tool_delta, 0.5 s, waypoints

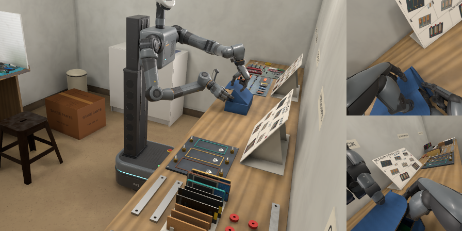R 405 659 1698, 88 47 -8, -9 -2 -100, 0, tips 17 36 124, 24 54 125, 6 45 63, -14 43 56. L 440 593 1727, -30 95 13, -87 -33 36, 31, tips 17 -14 124, 26 -78 125, 6 -44 75, -13 -40 67. Base. Camera 1574, 3 43 90, 100 -7 0

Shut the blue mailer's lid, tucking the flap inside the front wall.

R499500501500500500508t500491500i501511500m500499505r500499505 L500500500500500500501t500500500i500500500m500500500r500500499 B500500500
